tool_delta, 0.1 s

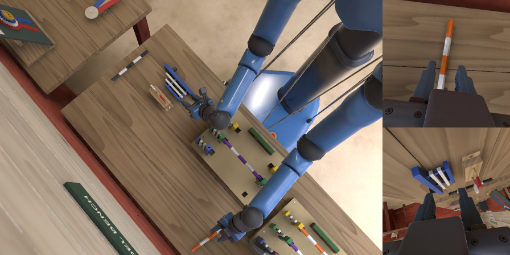R -6 1417 377, -52 69 51, -80 -16 -58, 40. L 108 1433 -157, -47 82 -33, -58 0 81, 34. Base. Camera 1506, 0 98 18, 100 0 0

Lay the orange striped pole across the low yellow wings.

R500500500500500500500 L500500505 B500500500
